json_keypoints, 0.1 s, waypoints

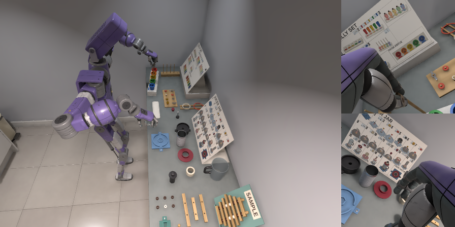R 291 -391 1192, 0 1 -100, 100 0 0, 56, tips 15 11 124, 24 82 125, 6 82 126, -10 40 66. L 358 346 1117, 7 1 -100, -100 -3 -7, 0, tips 15 -35 125, 17 -52 126, 6 -44 72, -10 -40 64. Base. Camera 310 -1147 2070, 10 69 -72, 99 -10 4
{"right": {"points": [291.3, -391.3, 1312.4, 253.5, -390.7, 1192.3, 329.3, -390.8, 1192.4], "thumb": [14.9, 11.0, 124.4], "index": [24.1, 81.5, 125.4], "middle": [5.9, 82.0, 125.8], "ring": [-10.1, 40.1, 65.8]}, "left": {"points": [349.9, 345.1, 1237.2, 348.4, 345.8, 1116.8, 368.4, 346.3, 1118.2], "thumb": [14.7, -34.8, 125.0], "index": [16.8, -51.7, 125.6], "middle": [6.3, -43.6, 72.1], "ring": [-10.1, -40.1, 64.2]}, "base": [0.0, 0.0, 0.000]}

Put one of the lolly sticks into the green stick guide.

{"right": {"points": [292.1, -390.4, 1312.4, 254.1, -390.0, 1192.4, 330.0, -389.9, 1192.4], "thumb": [14.9, 10.6, 124.4], "index": [24.1, 81.7, 125.4], "middle": [5.9, 82.2, 125.9], "ring": [-10.1, 40.4, 65.4]}, "left": {"points": [341.7, 338.9, 1231.2, 339.3, 338.9, 1110.8, 359.3, 338.9, 1112.1], "thumb": [14.9, -38.9, 123.7], "index": [16.8, -52.3, 124.8], "middle": [6.3, -43.5, 72.4], "ring": [-10.1, -40.1, 64.1]}, "base": [-0.1, 0.0, 0.000]}
